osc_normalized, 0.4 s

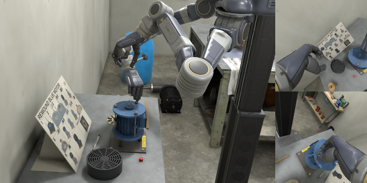R 397 -60 215, 0 0 -100, -50 87 0, 0, tips 15 37 124, 17 57 125, 7 45 63, -10 43 56, -22 42 51. L 443 164 472, 2 1 -100, -98 17 -2, 26, tips 15 -27 124, 24 -67 125, 7 -67 125, -10 -40 66, -21 -39 59. Base. Camera 406 1308 898, -1 -90 -43, -100 -2 5

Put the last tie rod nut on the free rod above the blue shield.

[-0.005, 0.000, -0.021, 0.000, 0.000, 0.000, 1.00, 0.000, 0.000, 0.000, 0.000, 0.000, 0.000, 0.000, 0.000, 0.000, 0.000, 0.000, 0.000, 0.000, 0.000, 0.000, 0.000, 0.000, 0.000, 0.000, 0.000, 0.000, 0.45, 0.000, 0.000, 0.000, 0.000, 0.000, 0.000, 0.000, 0.000, 0.000, 0.000, 0.000, 0.000, 0.000, 0.000, 0.000, 0.000, 0.000, 0.000]
